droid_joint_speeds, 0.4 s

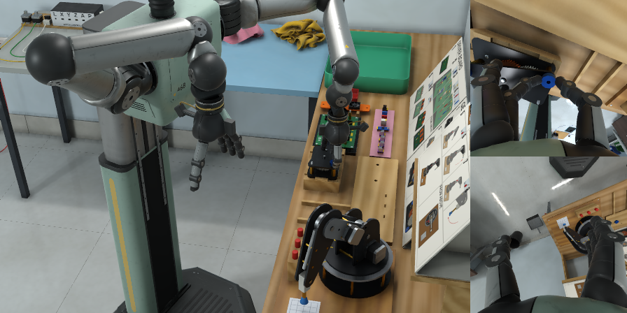R joints 159 51 -131 125 -84 40 61, 399 -295 456, 1 -1 -100, 0 100 -1, 126, tips 0 -75 145, 23 74 147, 0 74 147, -23 74 147. L joints 91 60 -118 116 -66 -11 -91, 412 315 95, -2 1 -100, 57 -82 -1, 20, tips 0 19 144, 23 -79 145, 0 -18 146, -23 -78 145. Torso joints 798. Camera 1134 -1301 1353, -46 68 -57, 84 54 -4

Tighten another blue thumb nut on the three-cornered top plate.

[-0.01, 0.01, 0.00, 0.01, 0.01, -0.02, 0.01, 0.00, 0.000, 0.000, 0.000, 0.000, 0.000, 0.000, 0.000, 0.000, 0.000, 0.000, 0.000, 0.000, 0.06, -0.02, -0.12, 0.04, 0.08, -0.08, -1.96, 0.96, 0.000, 0.000, 0.000, 0.000, 0.000, 0.000, 0.000, 0.000, 0.000, 0.000, 0.000, 0.000, 0.007]
